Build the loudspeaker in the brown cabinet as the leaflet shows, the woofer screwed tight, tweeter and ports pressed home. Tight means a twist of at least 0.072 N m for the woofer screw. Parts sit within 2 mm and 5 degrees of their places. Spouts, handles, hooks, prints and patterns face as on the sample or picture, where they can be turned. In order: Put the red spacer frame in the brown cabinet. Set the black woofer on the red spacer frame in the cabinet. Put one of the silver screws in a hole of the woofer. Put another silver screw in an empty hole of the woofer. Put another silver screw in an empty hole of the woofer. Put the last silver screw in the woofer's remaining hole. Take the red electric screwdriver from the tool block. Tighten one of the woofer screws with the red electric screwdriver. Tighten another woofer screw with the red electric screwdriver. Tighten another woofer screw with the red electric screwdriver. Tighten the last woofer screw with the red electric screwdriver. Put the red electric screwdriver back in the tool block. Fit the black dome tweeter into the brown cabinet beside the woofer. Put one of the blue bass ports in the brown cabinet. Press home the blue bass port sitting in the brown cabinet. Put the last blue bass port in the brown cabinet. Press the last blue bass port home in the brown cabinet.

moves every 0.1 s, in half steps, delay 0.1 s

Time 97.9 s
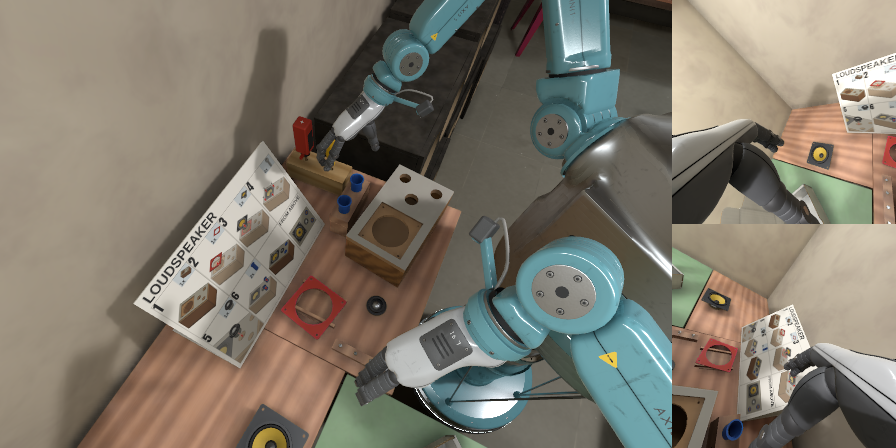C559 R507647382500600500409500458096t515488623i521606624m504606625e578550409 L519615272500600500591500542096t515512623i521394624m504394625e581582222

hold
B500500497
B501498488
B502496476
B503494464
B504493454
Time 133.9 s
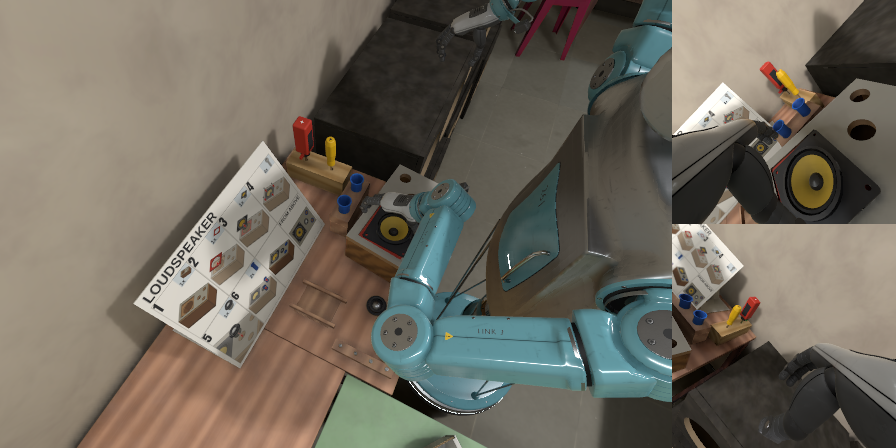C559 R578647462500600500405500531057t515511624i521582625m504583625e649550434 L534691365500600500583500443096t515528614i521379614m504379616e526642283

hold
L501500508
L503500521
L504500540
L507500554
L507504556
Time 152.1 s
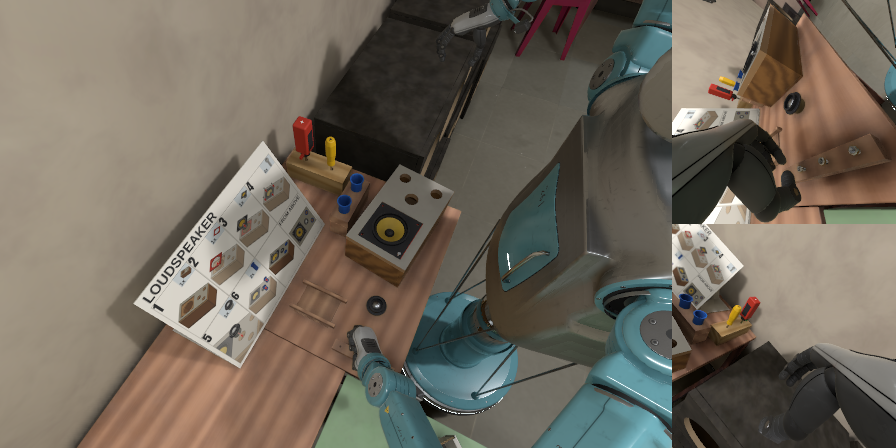C559 R578647462500600500405500531057t515511624i521582625m504583625e649551434 L508720295466594499503500400005t518468606i518439608m506457574e540626222

hold
hold
L500506500500498500500
L502512499
L504522498
L502528499
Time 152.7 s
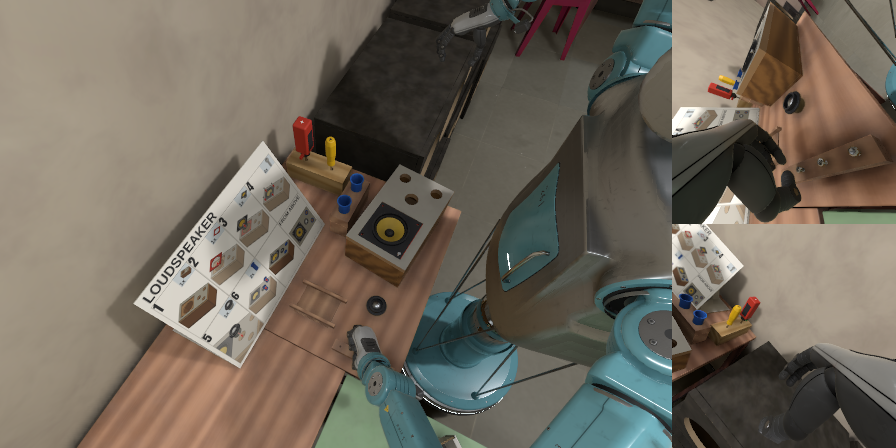C559 R578647462500600500405500531057t515511624i521582625m504583625e649551434 L508722295466594498504500400005t518468606i518439608m506457574e540627222

L500528500
L500518500
L500510500
hold
hold
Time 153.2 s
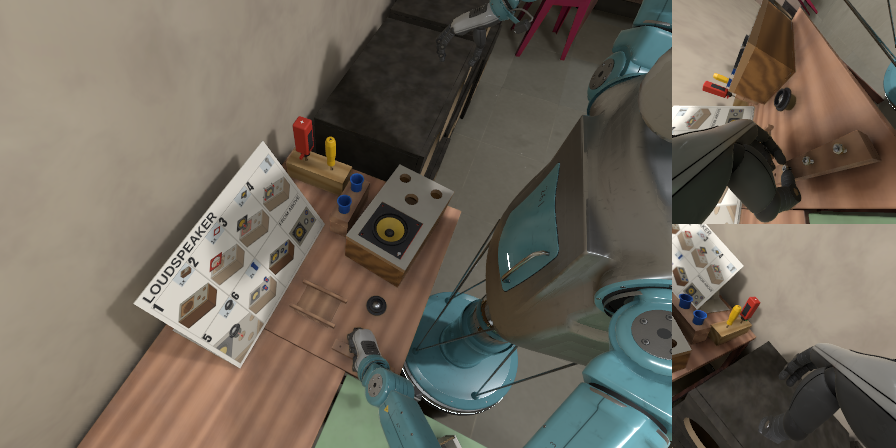C559 R578647462500600500405500531057t515511624i521582625m504583625e649551434 L509727295466594498504500400005t518468606i518439608m506457574e541631223

Lt500497500i500503500
Lt500495500i501505500
hold
Li501505500
Lt500502499i500501499
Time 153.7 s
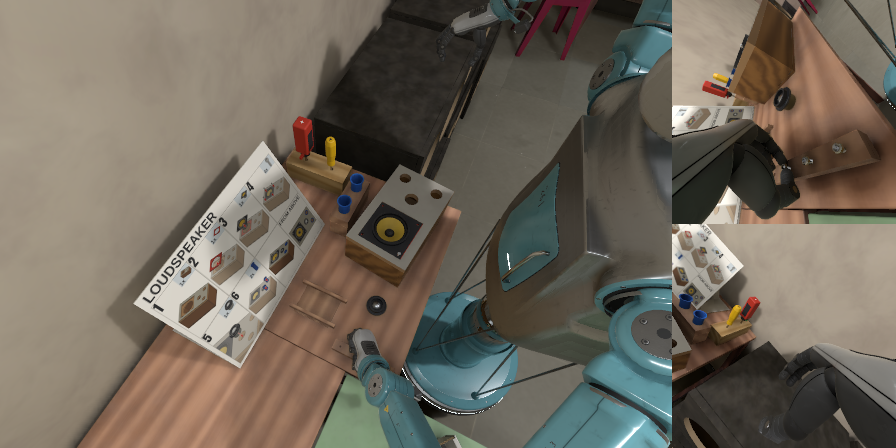C559 R578647462500600500405500531057t515511624i521582625m504583625e649551434 L508727295466594498504500400000t518464607i519442608m506457574e541631223

Lt500500498i500503498m500500498
Li500502498m500500497
Lt500497499i500502499m500500497
Lm500500497
Lt500498500i500501500m500500497
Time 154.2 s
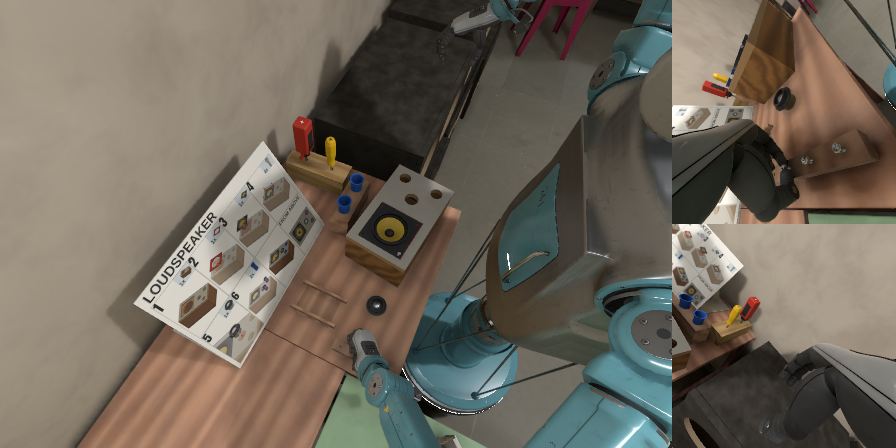C559 R578647462500600500405500531057t515511624i521582625m504583625e649551434 L508727295466594498504500400000t518465606i519444607m506457571e541631223

Lm500500497
hold
L500494500
L500484500
L499470503
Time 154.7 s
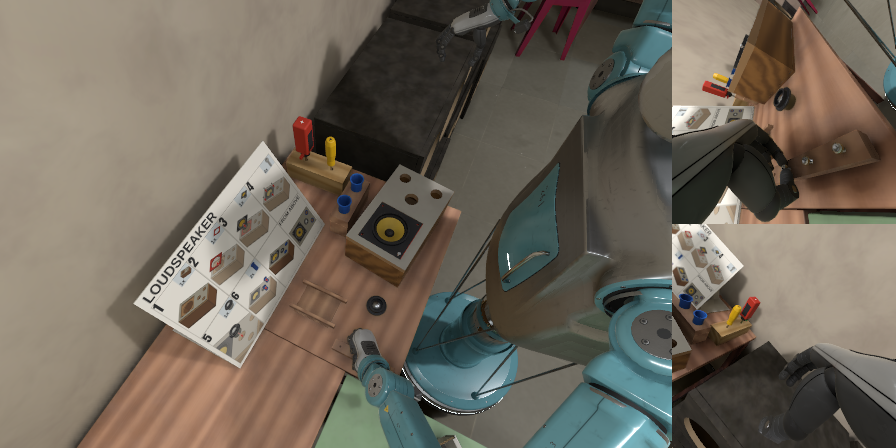C559 R578647462500600500405500531057t515511624i521582625m504583625e649551434 L509727295466594498504500400000t518464606i519444608m506457568e541631223

L500454511
L503450531
L506452557
L507456580
L507454593
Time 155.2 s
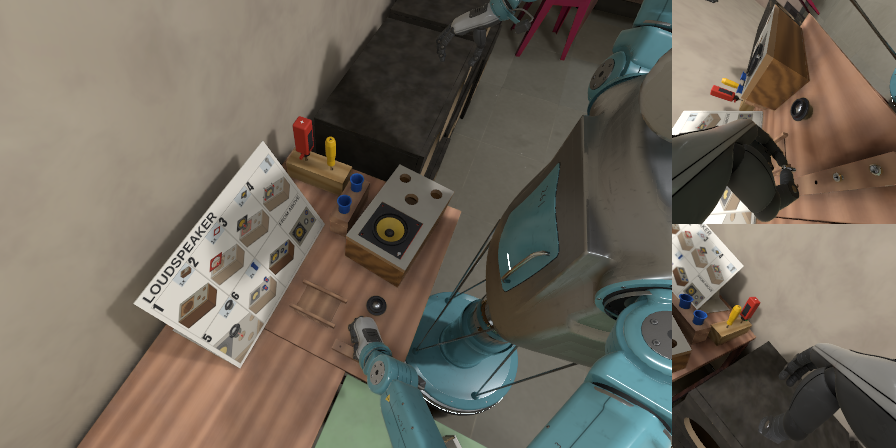C559 R578647462500600500405500531057t515511624i521582625m504583625e649550434 L509716301466594498504500400000t518464606i519444608m506457568e538625224

L507452600e456500559
L509452603e455498566
L509452603503500501500e457498572
L508452602e460496577
L510452601
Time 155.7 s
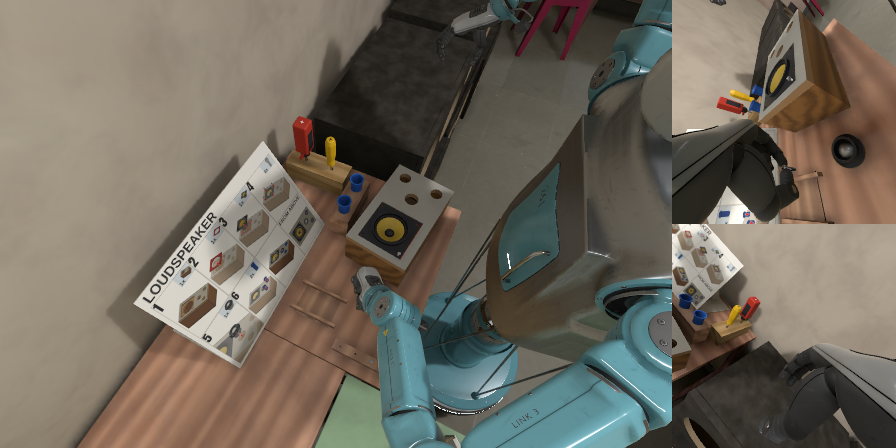C559 R578647462500600500405500531057t515511624i521582625m504583625e649550434 L511704327466594499504500400000t518464606i519444608m506457568e527625239

L509452603
L508462602
L508476602500500500500
L507494589e487504589
L507506569
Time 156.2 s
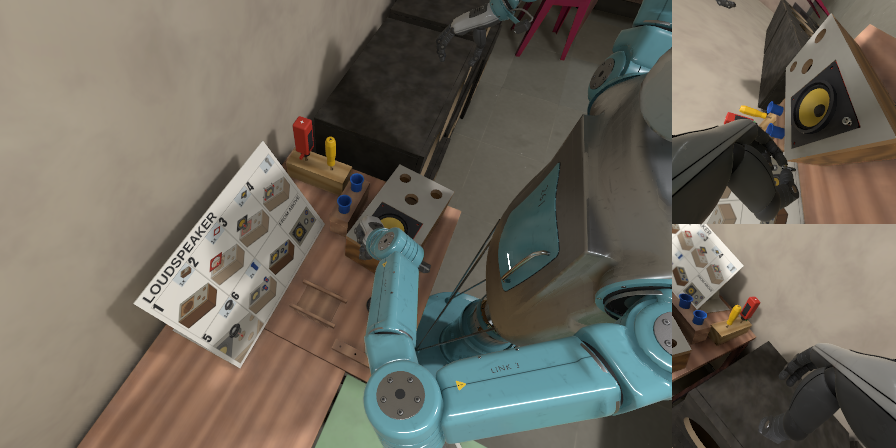C559 R578647462500600500405500531057t515511624i521582625m504583625e649550434 L513694353466594499504500400000t518464606i519444608m506457568e519624262

L504516544
L503522521
L501518506
L501510502
hold
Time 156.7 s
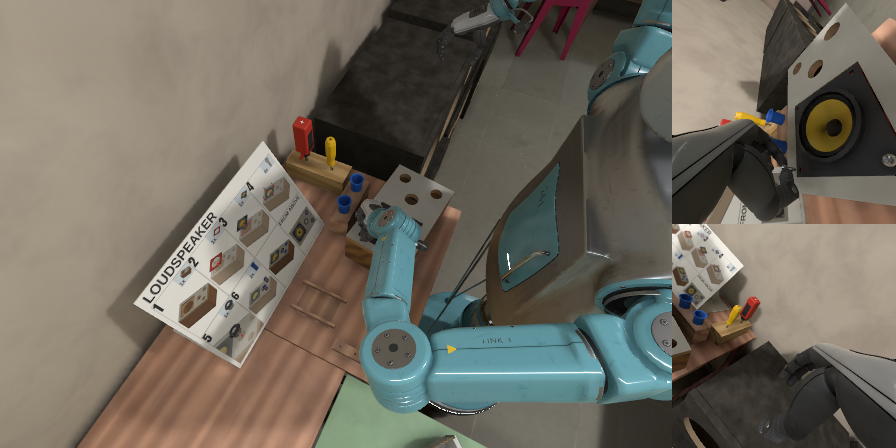C559 R578647462500600500405500531057t515511624i521582625m504583625e649550434 L514697364466594499504500400000t518464606i519444608m506457568e519627273

hold
hold
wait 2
L499500498
hold
hold
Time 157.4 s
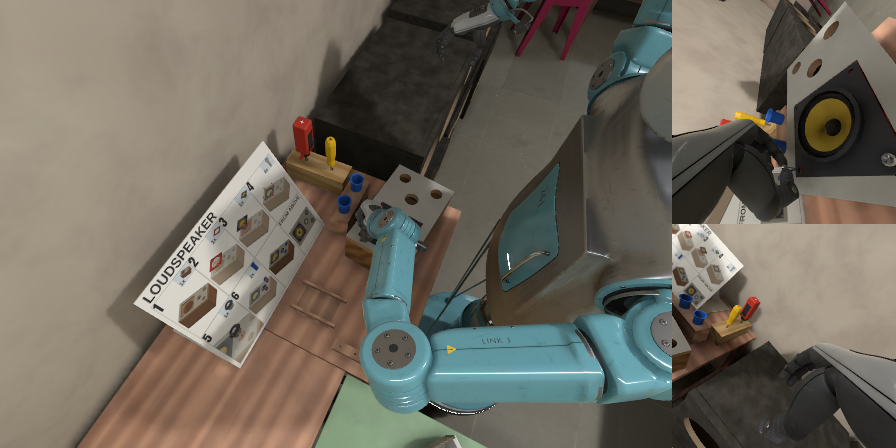C559 R578647462500600500405500531057t515511624i521582625m504583625e649550434 L514698364466594499504500400000t518464606i519444608m506457568e519628273

hold
L502504499
L504508500498500501500
L503510501
L499510503
L498508501
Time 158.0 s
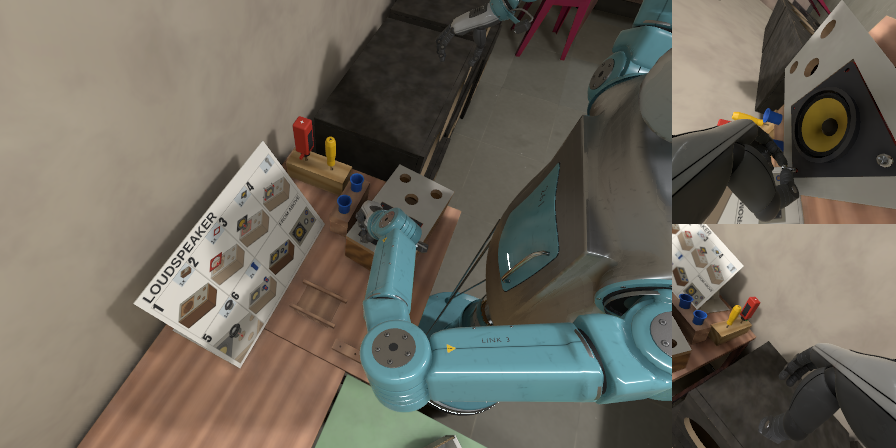C559 R578647462500600500405500531057t515511624i521582625m504583625e649550434 L515699364465594498504500400000t518464606i519444608m506457568e519628273

L500506500
hold
hold
hold
L503502501501500502500
L503506501
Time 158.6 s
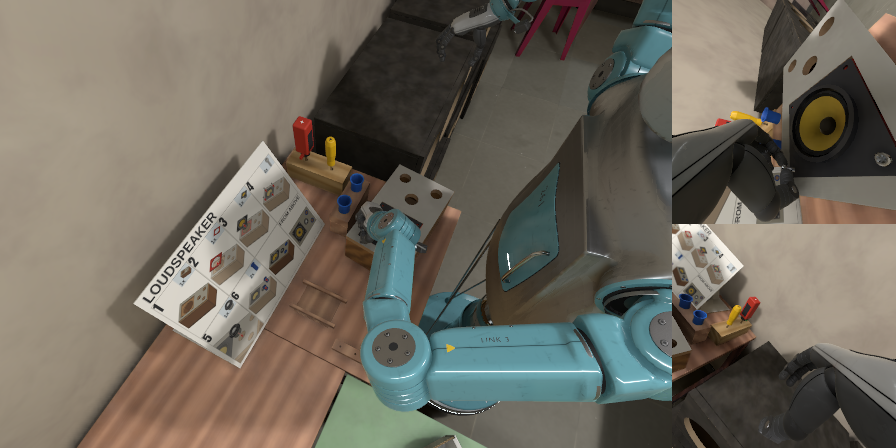C559 R578647462500600500405500531057t515511624i521582625m504583625e649550434 L514700364465594498504500400000t518464606i519444608m506457568e519629274

hold
L498506501
hold
L500504500
hold
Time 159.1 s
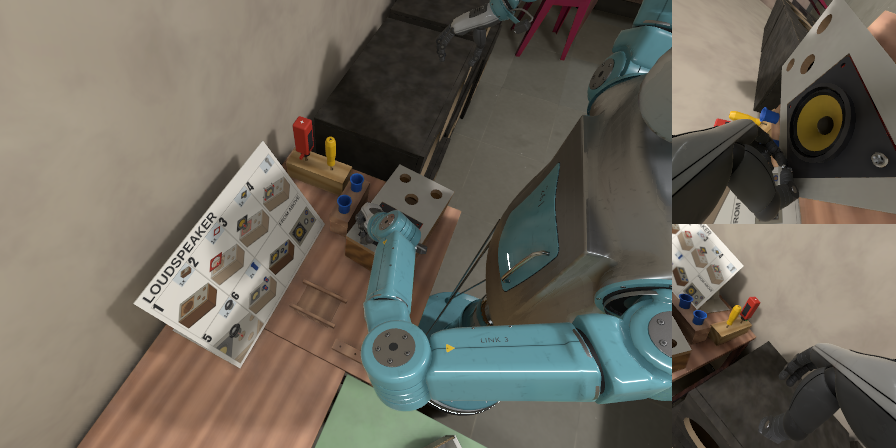C559 R578647462500600500405500531057t515511624i521582625m504583625e649550434 L515702364465594498504500400000t518464606i519444608m506457568e520630274

L500502500
hold
hold
hold
Lt500499500
Lt500499500i500501500
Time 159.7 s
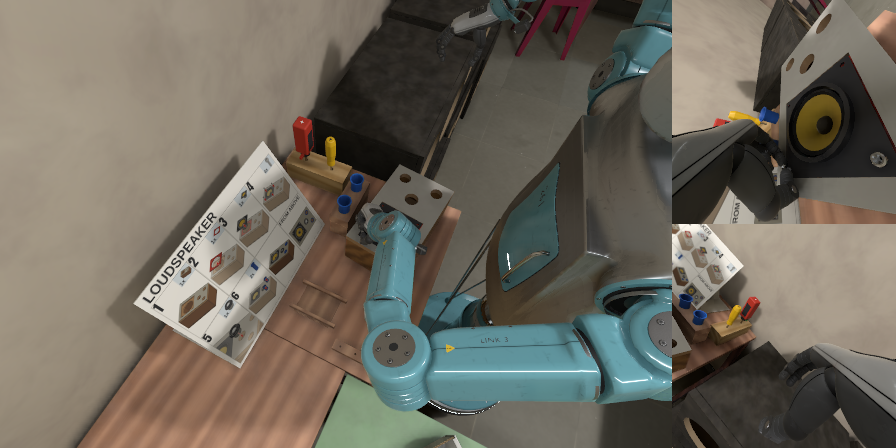C559 R578647462500600500405500531057t515511624i521582625m504583625e649550434 L515702364465594499504500400000t518464606i519444608m506457568e520631274

Lt500501500i500499500
Lt500502500i500498500
Lt500503500i500497500
hold
Li499498500
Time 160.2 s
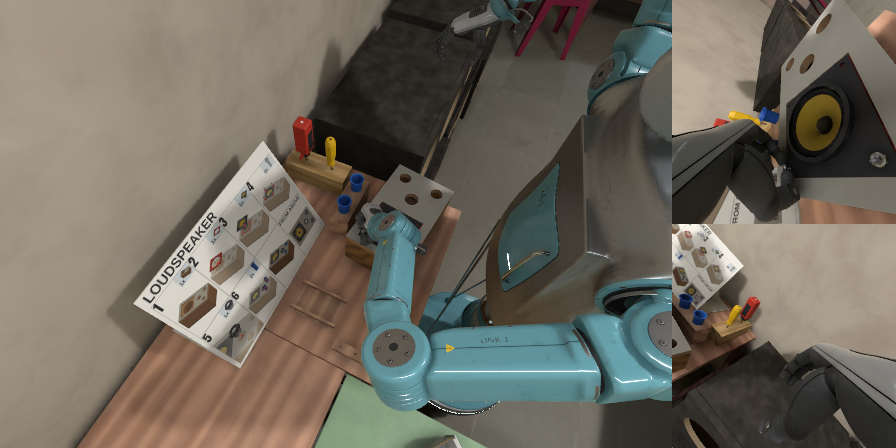C559 R578647462500600500405500531057t515511624i521582625m504583625e649550434 L515702364465594499504500400003t517467606i519442608m506457568e520631274

hold
L500494500t500499500i500499500
L500486500
L500474496i500499500m500500501
L500464485m500500504
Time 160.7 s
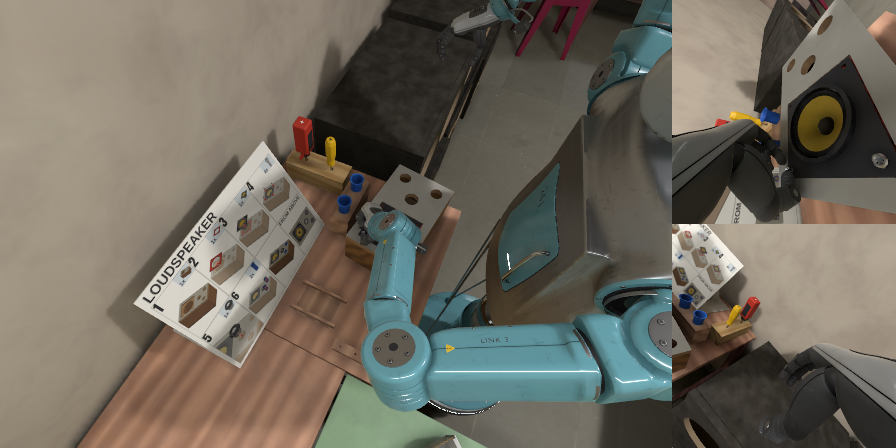C559 R578647462500600500405500531057t515511624i521582625m504583625e649550434 L515701364465594499504500400004t517467606i518440608m506457568e520630274

L502466464m500500505
L503480442m500500502e500482441
L504496420m500500502e506486421
L504510402m500500502e515492406
L506526395e524500402
